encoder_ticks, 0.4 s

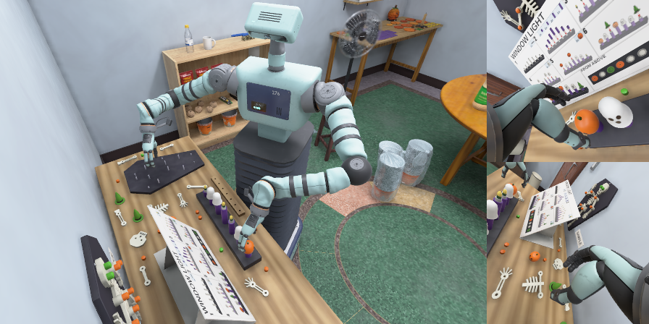R joints 9 62 3 118 92 -88 28, 421 -351 249, 0 0 -100, 91 42 0, 45, tips 12 11 104, 20 68 105, 5 68 105. L joints 62 47 -78 101 52 -74 99, 508 128 128, 1 1 -100, -100 7 0, 70, tips 13 2 105, 20 -80 106, 5 -80 106. Torso joints 333. Base. Camera 994 382 957, -67 -37 -65, -47 88 -2
2154,2749,2081,3389,3100,1049,2370,45,12,11,104,20,68,105,5,68,105,2751,2579,1162,3198,2644,1202,3175,70,13,2,105,20,-80,106,5,-80,106,333,0,0,2048

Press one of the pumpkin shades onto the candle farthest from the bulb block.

2154,2749,2081,3390,3100,1049,2370,45,13,10,104,20,68,105,5,68,105,2767,2625,1141,3188,2665,1406,2903,70,13,2,105,20,-81,105,5,-80,106,333,0,0,2048
